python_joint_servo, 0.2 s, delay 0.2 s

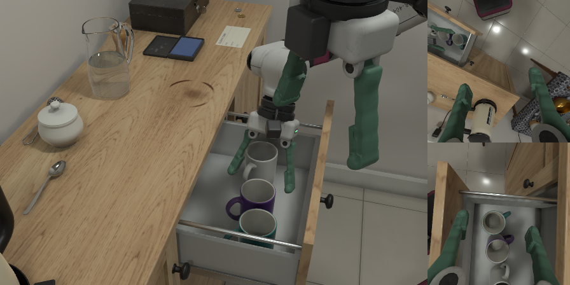R joints -1 46 99 -121 72 -30, 397 -307 802, 36 25 -90, 57 -82 0, 100. L joints 113 1 2 -156 108 -156, 524 -47 1146, 0 0 -100, 0 100 0, 100. Torso joints 738. Camera 796 225 1421, -38 -68 -63, -87 49 0
right.servo_j([-0.022, 0.803, 1.730, -2.114, 1.261, -0.526])
right.gripper.move(0.100)
left.servo_j([1.980, 0.020, 0.029, -2.720, 1.885, -2.724])
left.gripper.move(0.100)
torso.move(0.738)

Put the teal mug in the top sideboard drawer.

right.servo_j([0.013, 0.915, 1.821, -2.026, 1.317, -0.415])
left.servo_j([1.981, 0.020, 0.028, -2.720, 1.884, -2.724])
